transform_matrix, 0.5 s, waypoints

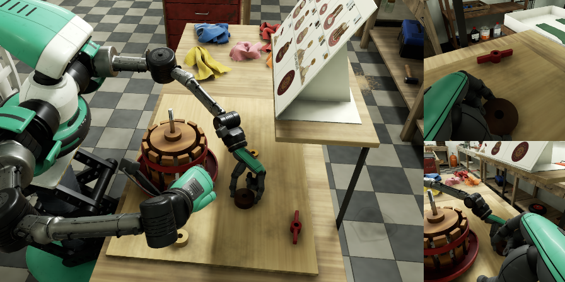R 536 -330 240, -31 53 -79, 68 70 21, 37, tips 15 11 124, 15 82 125, 6 44 74, -10 41 66, -21 40 59. L 675 -170 31, -16 -59 -79, -97 25 0, 33, tips 15 -12 124, 15 -77 125, 6 -43 73, -10 -40 65, -21 -39 59. Base. Camera 658 -841 826, -9 75 -66, 99 11 -1
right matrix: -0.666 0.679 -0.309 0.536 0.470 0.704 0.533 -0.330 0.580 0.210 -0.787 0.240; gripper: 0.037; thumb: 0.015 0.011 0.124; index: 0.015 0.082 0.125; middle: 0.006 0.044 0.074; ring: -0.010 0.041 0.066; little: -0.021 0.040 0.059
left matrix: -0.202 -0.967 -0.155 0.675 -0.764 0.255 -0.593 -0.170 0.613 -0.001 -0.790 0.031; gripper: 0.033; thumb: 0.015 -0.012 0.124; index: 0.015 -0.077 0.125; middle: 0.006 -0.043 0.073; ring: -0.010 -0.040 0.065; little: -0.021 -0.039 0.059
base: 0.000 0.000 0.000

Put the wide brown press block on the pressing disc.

right index: 0.016 0.083 0.125; ring: -0.010 0.041 0.065
left matrix: -0.221 -0.960 -0.172 0.669 -0.758 0.280 -0.589 -0.166 0.614 0.000 -0.789 0.074; gripper: 0.018; thumb: 0.016 -0.029 0.122; index: 0.017 -0.060 0.122; middle: 0.006 -0.043 0.067; ring: -0.010 -0.040 0.059; little: -0.020 -0.040 0.054
